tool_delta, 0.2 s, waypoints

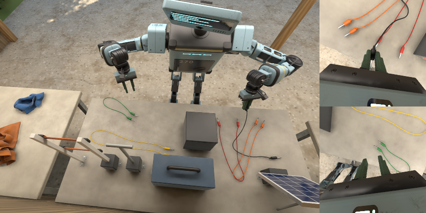R -193 766 565, 12 94 -33, -94 0 -34, 31. L 513 877 500, 5 94 -34, -99 -1 -17, 14. Base. Camera 997, -2 86 50, 100 2 0

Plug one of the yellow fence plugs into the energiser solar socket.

R500500500 L503458517500501498486 B500500500
